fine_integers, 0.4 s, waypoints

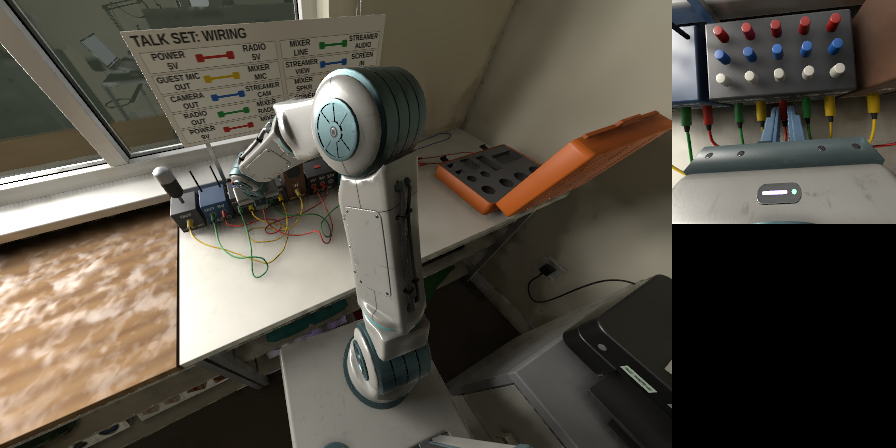R 568 189 49, 49 6 -87, 11 -99 0, 10. Base. Camera -3 125 548, 62 -21 -75, -32 -95 0
56846,18875,4937,-30080,-1726,-7849,1042,0,0,0

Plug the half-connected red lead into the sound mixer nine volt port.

57035,18812,4937,-30013,-1709,-8021,11,-6,-5,-12
